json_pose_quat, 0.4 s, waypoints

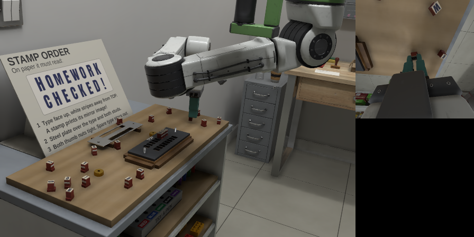R 672 -94 54, 0 0 -100, 30 -95 0, 13. Base. Camera 184 1010 487, 42 -84 -35, -88 -47 7
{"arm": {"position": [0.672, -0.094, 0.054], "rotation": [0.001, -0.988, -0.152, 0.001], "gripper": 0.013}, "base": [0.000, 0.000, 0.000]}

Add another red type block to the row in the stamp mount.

{"arm": {"position": [0.681, -0.050, 0.095], "rotation": [0.001, -1.000, 0.014, 0.000], "gripper": 0.000}}
